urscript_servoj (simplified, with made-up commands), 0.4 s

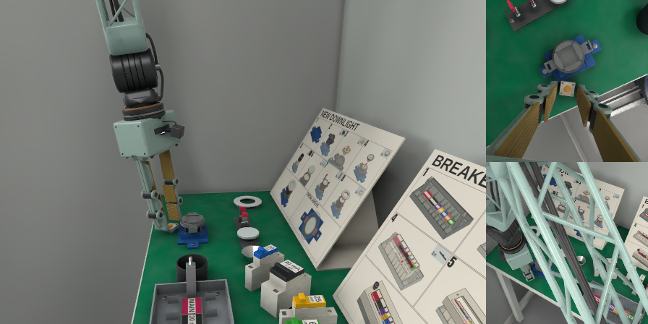R joints 25 46 117 -32 16 -51, 646 -347 39, 0 -16 -99, -83 56 -9, 41. Torso joints 164. Base. Camera -162 -405 399, 95 -14 -27, -15 -99 1
servoj([0.4444, 0.8058, 2.0337, -0.5557, 0.2741, -0.8816])
rq_move(196)
set_torso([0.164])
set_base([0.000, 0.000, 0.0000])

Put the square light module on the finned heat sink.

servoj([0.4466, 0.8181, 2.0324, -0.5822, 0.2627, -0.8561])
set_base([0.000, 0.000, 0.0001])
